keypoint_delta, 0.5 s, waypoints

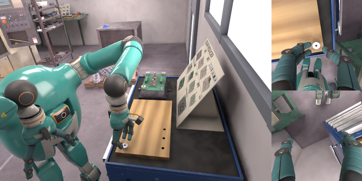R -304 460 389, 0 100 0, 60 0 80, 126, tips 0 -75 146, 12 74 147, -12 74 147. L -87 512 486, -1 100 0, -42 0 -91, 29, tips 0 24 146, 12 -22 147, -12 -22 147. Base. Camera 1534, -4 52 85, 100 8 0

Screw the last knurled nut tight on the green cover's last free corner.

R500500500i500500500m500500500 L500522499502500504498500496t500500500i500500500m500500500 B500500500
